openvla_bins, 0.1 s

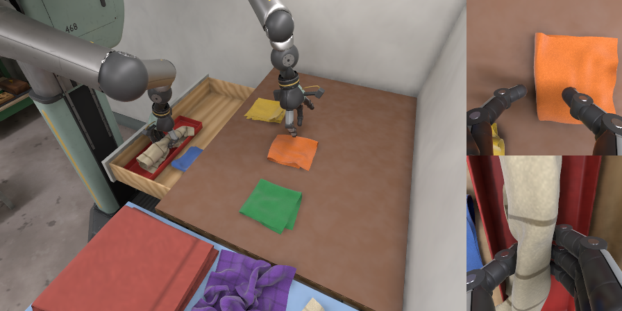R -270 -52 1066, -14 66 74, -91 -39 17, 14, tips 0 -30 145, 23 3 146, 0 1 146, -23 1 146. L 206 -93 896, 28 77 58, -45 64 -63, 40, tips 0 30 145, 23 -102 129, 0 -28 147, -23 -101 131. Base. Camera 1429, -2 -71 -70

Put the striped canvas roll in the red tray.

128 129 129 128 128 128 1 128 128 128 128 128 128 128 128 128 128 128 128 128 128 128 128 128 128 81 128 128 128 128 128 128 128 128 128 128 128 128 128 128 128
